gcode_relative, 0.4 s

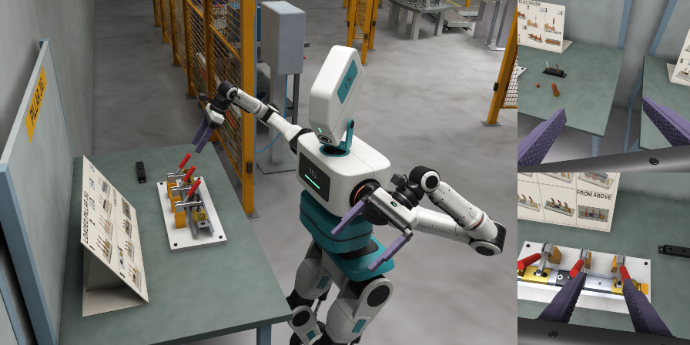R 409 -473 273, 51 -7 -85, -13 -99 0, 65. L 264 416 349, 80 5 -60, 20 -96 19, 128. Base. Camera 899 1220 1130, -36 -80 -49, -91 41 1

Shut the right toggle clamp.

T1 G91 G1 X-22.5 Y59.0 Z25.2 A-0.1 B-1.5 C-0.2 S69.7
